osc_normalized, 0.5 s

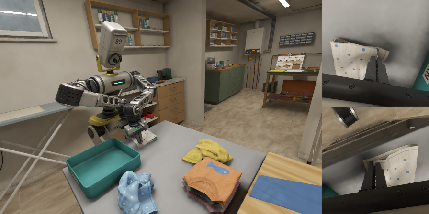R 303 -108 24, 18 12 -98, 29 94 17, 4. L 388 -143 26, -6 21 -98, -36 -92 -17, 2. Base. Camera 926 -660 460, -56 77 -31, 82 56 -7

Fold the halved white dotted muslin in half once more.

[-0.016, -0.025, 0.010, -0.164, 0.051, -0.022, 0.51, -0.010, -0.026, 0.011, -0.157, 0.055, 0.021, 0.51, 0.000, 0.000, 0.000]
